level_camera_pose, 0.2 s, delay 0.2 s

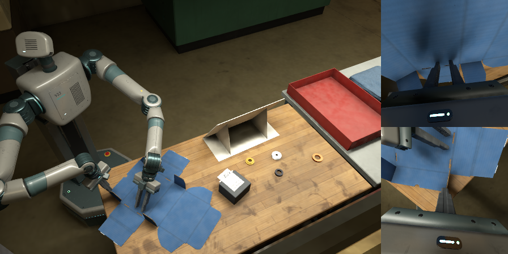R -434 1264 745, 15 98 10, -56 17 -81, 0. L -282 1328 680, -30 84 -46, 83 -1 -56, 29. Base. Camera 1348, -2 74 67, 100 3 0
R391816436515598510444517419000 L430832420470584454583499444029 B500500500

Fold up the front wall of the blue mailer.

R404814428517596522446528420000 L429834420470584455583500444030
